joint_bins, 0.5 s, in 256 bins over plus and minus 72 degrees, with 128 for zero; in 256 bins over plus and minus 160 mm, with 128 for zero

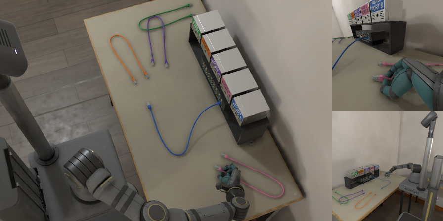R joints 61 97 70 59 -24 64 -38, 536 -83 800, -31 65 -70, 90 43 0, 2, tips 14 28 91, 16 48 93, 5 36 62. Torso joints 548. Base. Camera 123 -491 2351, 17 42 -89, 94 -35 2

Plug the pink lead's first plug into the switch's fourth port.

128 128 128 128 128 128 128 0 132 150 111 133 107 109 128 128 125 128 128 128 128
